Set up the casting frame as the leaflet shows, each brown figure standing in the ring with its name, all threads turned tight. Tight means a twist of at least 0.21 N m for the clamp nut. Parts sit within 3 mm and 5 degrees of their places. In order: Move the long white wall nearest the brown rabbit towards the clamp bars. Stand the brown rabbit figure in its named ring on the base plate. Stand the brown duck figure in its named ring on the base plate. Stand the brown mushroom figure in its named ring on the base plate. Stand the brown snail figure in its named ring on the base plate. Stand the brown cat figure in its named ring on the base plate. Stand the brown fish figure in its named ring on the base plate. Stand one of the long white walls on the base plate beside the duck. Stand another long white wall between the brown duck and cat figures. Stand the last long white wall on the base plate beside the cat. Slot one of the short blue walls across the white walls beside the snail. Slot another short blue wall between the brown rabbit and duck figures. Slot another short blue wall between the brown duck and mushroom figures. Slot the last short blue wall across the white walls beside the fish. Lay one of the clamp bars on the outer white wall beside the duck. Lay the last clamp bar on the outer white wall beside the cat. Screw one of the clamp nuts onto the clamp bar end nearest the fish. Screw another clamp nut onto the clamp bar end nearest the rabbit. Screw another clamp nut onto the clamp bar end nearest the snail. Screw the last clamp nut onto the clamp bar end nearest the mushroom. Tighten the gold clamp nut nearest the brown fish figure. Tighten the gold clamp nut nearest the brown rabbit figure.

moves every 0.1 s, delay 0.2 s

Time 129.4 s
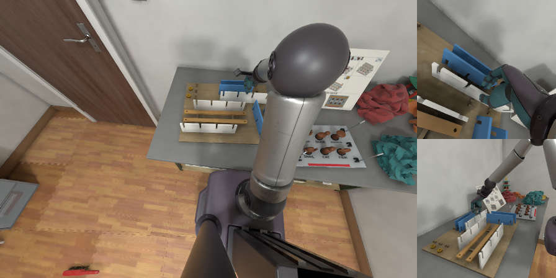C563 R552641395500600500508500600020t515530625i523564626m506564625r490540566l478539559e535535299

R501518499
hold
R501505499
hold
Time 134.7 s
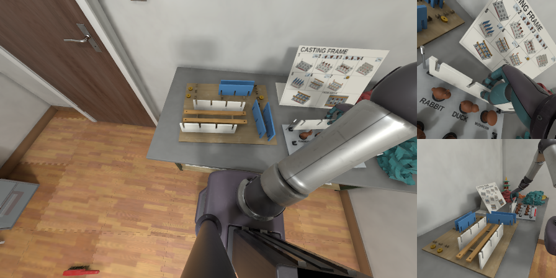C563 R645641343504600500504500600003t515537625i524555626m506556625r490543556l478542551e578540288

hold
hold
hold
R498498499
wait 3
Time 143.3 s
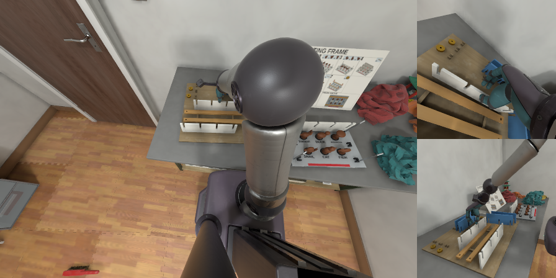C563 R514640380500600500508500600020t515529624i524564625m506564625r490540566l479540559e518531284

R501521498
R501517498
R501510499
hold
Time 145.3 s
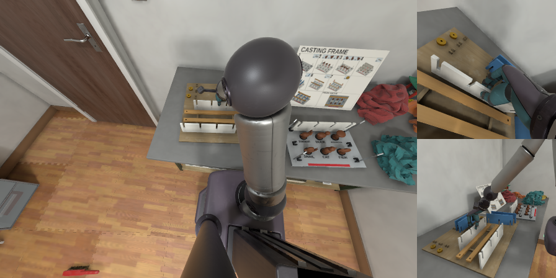C563 R515648380500600500508500600003t515537624i524555626m506555625r490540562l479540556e516534289

Ri498493497r500500497l500500498
hold
hold
R501493499t501514495r500501498l500501498
R501484498
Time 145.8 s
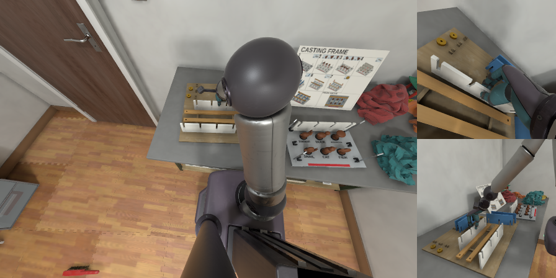C563 R514648380500600500508500600003t515536625i524555626m506555625r490540558l479540553e516534289

R504466497
R509450495r499501499l500501499
R523437490
R537433483
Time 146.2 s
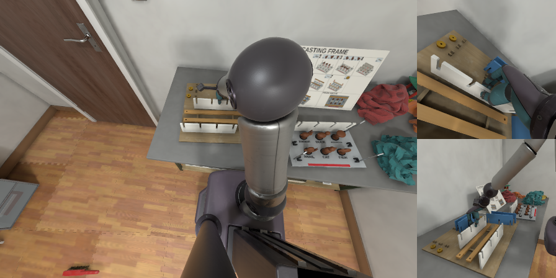C563 R515643379500600500508500600003t515537624i524555626m506555625r491541557l478541551e517533287

R556440476r500502499
R570453469500499499500
R580471465
R583484463
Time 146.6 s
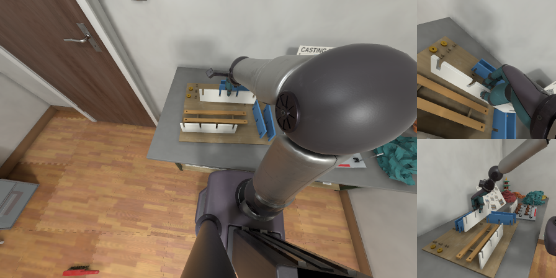C563 R527623374500600500508500600003t515537624i523555626m506555625r490543556l478542551e529526273

R585494463
R586497463500499499500
R586499463
R586499463
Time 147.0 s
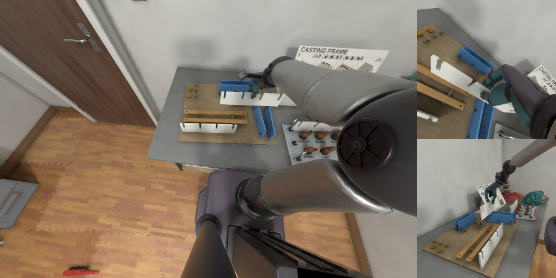C563 R552618363501600500507500600003t515537624i523555626m506555626r490543555l478542551e539525259

R586500462500499499500
R586499463
R586499463500499498500
R586499463
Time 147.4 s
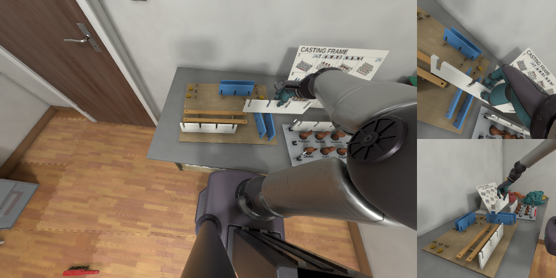C563 R579618351501600500506500600003t515537624i523555626m506555626r490543555l478542551e540525256

R587499463500499498500e504507563
R587500463e515513571
R587506463
R585514463500499499500
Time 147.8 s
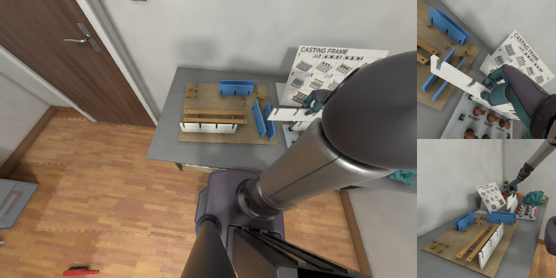C563 R606618339502600500506500600003t515537624i523555626m506555626r490543555l478542551e539525269

R580528465500499499500
R571542468500499499500
R555551474e561534539
R538552481e551531529
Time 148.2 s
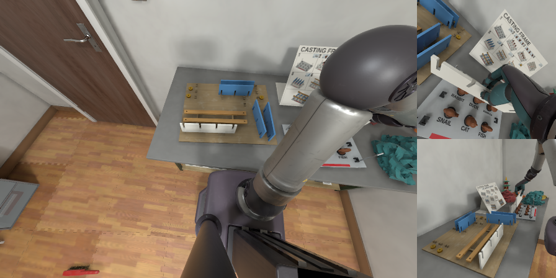C563 R632623328503600500505500600003t515537624i523555626m506555626r490543555l478542551e551532291

R521542489
R510528494
R504514497
R500506498
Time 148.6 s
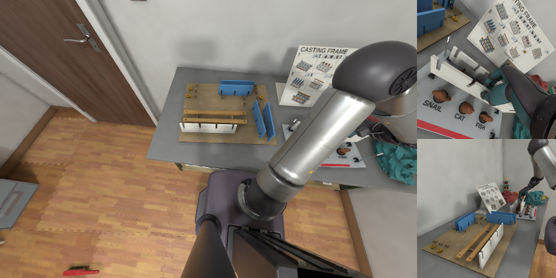C563 R644638322503600500504500600003t515537624i523555626m506555626r490543555l478542551e568542301

hold
R499500499
hold
hold
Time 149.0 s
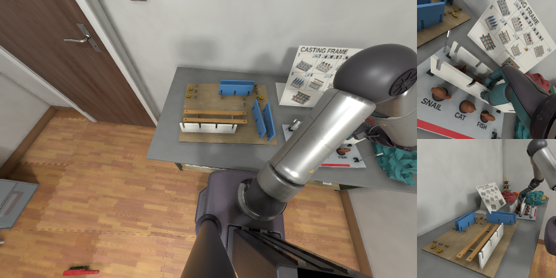C563 R645641322503600500505500600003t515537624i523555626m506555626r490543555l478542551e571543302

hold
hold
R498499499
Rt500513495i499493498
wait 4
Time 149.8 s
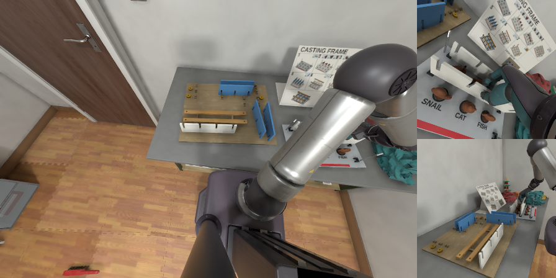C563 R644641322504600500504500600003t514537624i524555626m506555626r490543555l478542551e571543302

hold
hold
hold
hold
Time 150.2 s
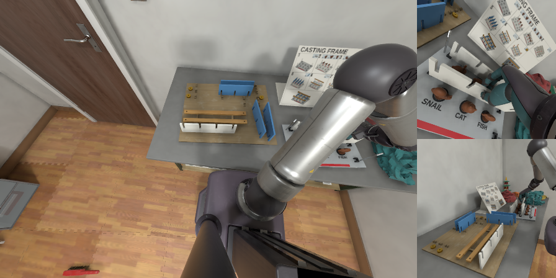C563 R644641322504600500504500600003t514536624i524554626m506555626r490543555l478542551e571543302

hold
R499499499502501500500
R499500500503502500500
R499500500504503500500
R499501500504503499500t502514496i499494498m500493496
R499502500
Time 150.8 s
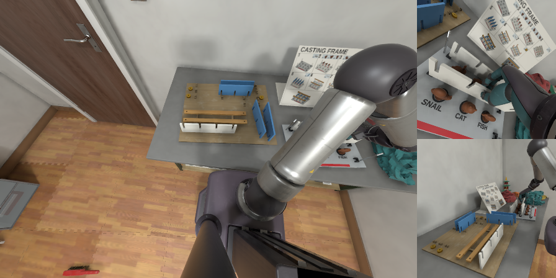C563 R644641322503600501505499600003t514536624i524554626m506555626r490543555l478542551e571543302

R499505500
R499506499
R498507499
R497506499
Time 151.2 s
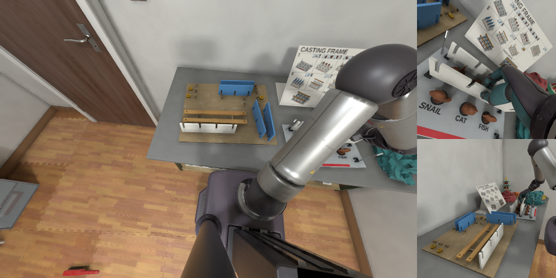C563 R644642323504600504508495600003t515537624i525554626m507555625r490543555l478542551e571543301

R496505499500500501500
R497504499
R499504499500500502500
R502505499500500503500
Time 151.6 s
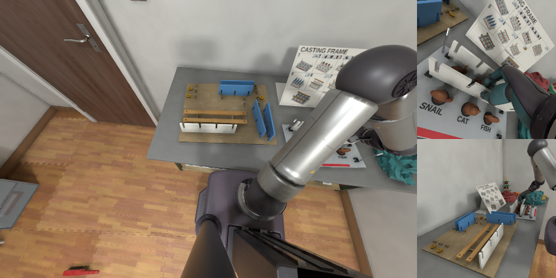C563 R644645323504600504508495600003t515537624i525554626m507555625r490543555l478542551e572544302

R502505499500500504500
R502503499
hold
hold
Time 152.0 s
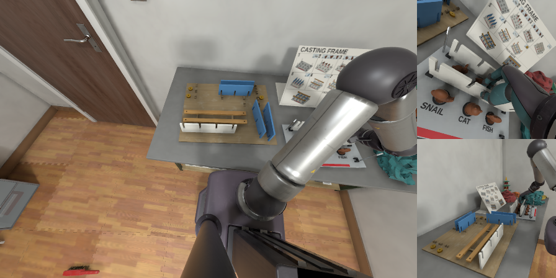C563 R644646322501600504508496600003t515537624i525554626m507555625r490543555l478542551e574545302

hold
R499500499t501510496i499495498m499494497
Rt500503499i499498499m500498499
Rt500499500i500501500m500501500
Rt500497500i500504500m500504500
Rt500495500i500505500m500505500
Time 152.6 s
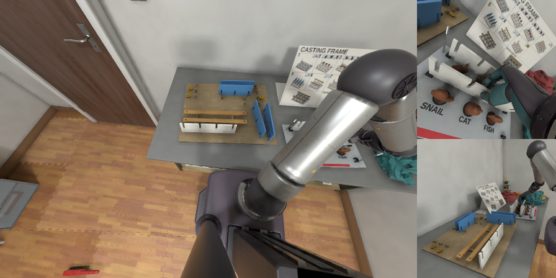C563 R644647322500600504508496600004t515536624i525555626m507555625r490543555l478542551e575546303

Rt500493500i499510500m500507500r500498504l500498504
Rt500496500i499507500r500499503l500499503
Rt500499500i499504500r500498507l501498506
Rr500499503
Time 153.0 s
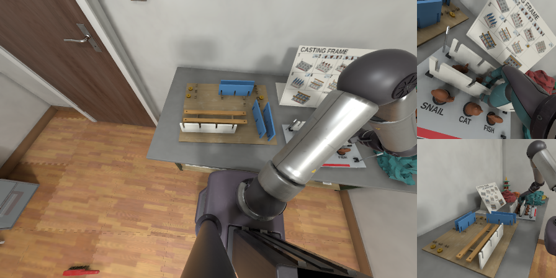C563 R644647322500600504508496600017t515530625i524562626m507562625r490542557l478541552e575546303

Ri500499500r500497504l500500503
R500498499r500499503l500500502
R499492499r500499503l500500502
R497484500500499500500l501499502
R490475501500494500500r500501502
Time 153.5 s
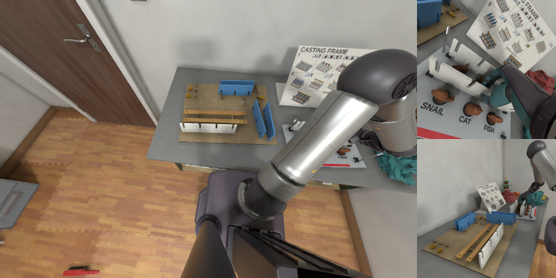C563 R644647322500600504508496600019t515530624i524564626m507564626r490539563l478540557e575546303

R480471502500488500500e482487491
R465476503500479500500e480486491
R451485505500470500500e480487492
R439493507500463500500e480488493
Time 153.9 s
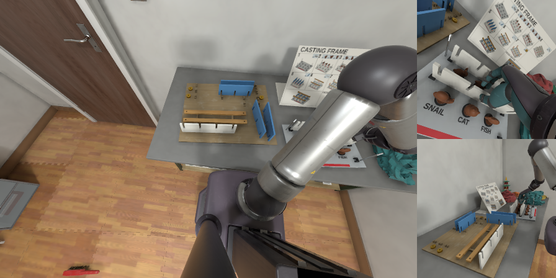C563 R642641323500600504503496600019t515530624i524563626m507564626r490540566l479539559e572543301

R433497508500459500500t500499500i500501500e479489493
R429499508499456500500e477489493
R427500508499455500500e476489493
R426500508499455500500e475490493
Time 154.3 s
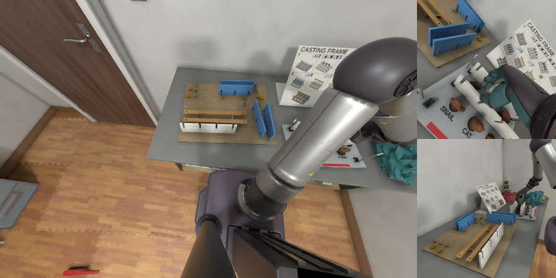C563 R625637325499600504468496595019t515530624i524564626m507564626r490540566l479539559e565539298

R426500508500455500500e474490493
R426500508500455500500
R427499508500454500500
R427499508499454500500
